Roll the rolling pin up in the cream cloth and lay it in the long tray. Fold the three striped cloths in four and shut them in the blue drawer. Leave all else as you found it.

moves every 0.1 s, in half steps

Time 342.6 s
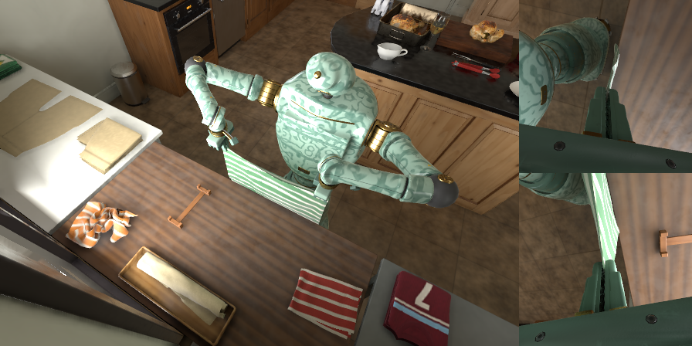C554 R466713433510598516449519416002e437659492 L559712377510598517449519416003e623655348

R474504459491500505500 L475506458491500505500
R472504458491500505500 L474504456491500505500e489492502
R474504456491498505500 L475504458491500505500
R475506458491500505500 L475506458491500505500
R475506458491500505500 L475508458491500505500
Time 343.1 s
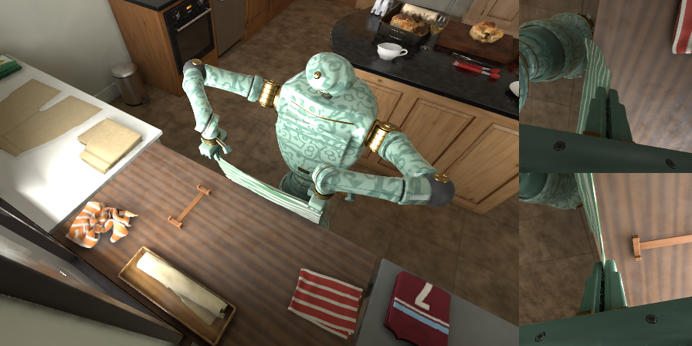C554 R459715421506599509449511415002e436658486 L552714366505599510449511415003e621655348

R475508458491500505500 L475510458491500505500
R475510458491500505500e501494477 L477510459493500504500
R475514460493500504500 L477514459493500504500
R476518462493500504500 L477518459493500504500
R476520462493500504500 L476520462493498504500
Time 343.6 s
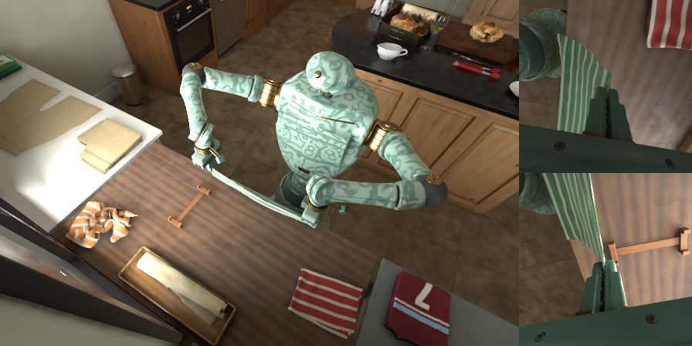C554 R452719410502600503449504414002e437658479 L545718354502600503448504414003e616656347

R478520461494500505500 L478522463493500504500
R478522463494500505500 L479524465493500504500
R479524465493500504500 L481524464493500504500
R479524465493500504500 L479524465493500504500
R478526463493500504500 L478524463493500504500
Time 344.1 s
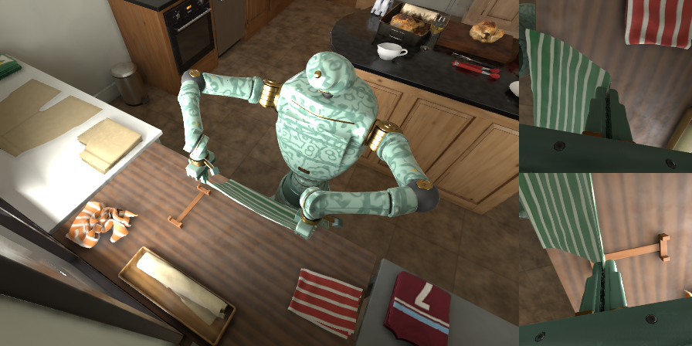C554 R446725400499600498449497414002e437660472 L539724344499600498449497414003e612660346

R478526463493500504500 L479526465496500504500
R479526465496500504500 L481526464496500504500
R481524466496500504500 L479526465494500503500
R479526465494500503500 L481526466494500503500
R479526468494500503500 L482528468
